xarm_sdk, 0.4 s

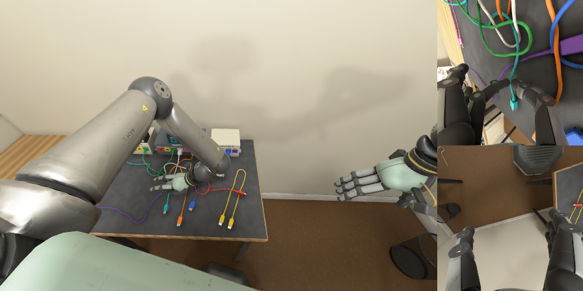R 424 -331 275, 0 0 -100, 0 100 0, 126, tips 0 -75 145, 23 74 147, 0 74 147, -23 74 147. L 395 309 30, -17 68 -72, 11 -71 -70, 1, tips 0 11 144, 23 -78 145, 0 -8 145, -23 -77 145. Base. Camera 131 19 700, 64 17 -75, 25 -97 0
right.set_servo_cartesian([423.6, -330.7, 274.5, -180.0, -0.1, 180.0])
right.set_gripper_position(850)
right.move_thumb(0.0, -75.3, 145.1)
right.move_index(23.0, 73.7, 146.7)
right.move_middle(0.0, 73.7, 146.7)
right.move_ring(-23.0, 73.7, 146.7)
left.set_servo_cartesian([394.7, 308.6, 30.1, -135.8, 2.6, 11.4])
left.set_gripper_position(5)
left.move_thumb(0.0, 10.8, 144.4)
left.move_index(23.0, -77.7, 144.9)
left.move_middle(0.0, -7.6, 145.4)
left.move_ring(-23.0, -77.4, 145.1)
base.move(0.0, 0.0, 0.0)

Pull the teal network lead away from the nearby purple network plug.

right.set_servo_cartesian([424.2, -331.2, 275.1, -179.9, -0.1, 180.0])
right.move_index(23.0, 73.6, 146.8)
right.move_middle(0.0, 73.6, 146.8)
right.move_ring(-23.0, 73.6, 146.8)
left.set_servo_cartesian([395.9, 308.9, 29.5, -135.7, 2.6, 11.0])
left.set_gripper_position(0)
left.move_thumb(0.0, 3.1, 141.5)
left.move_index(23.0, -77.7, 144.8)
left.move_middle(0.0, 1.9, 141.6)
left.move_ring(-23.0, -77.7, 144.6)
base.move(0.0, -0.1, 0.0)
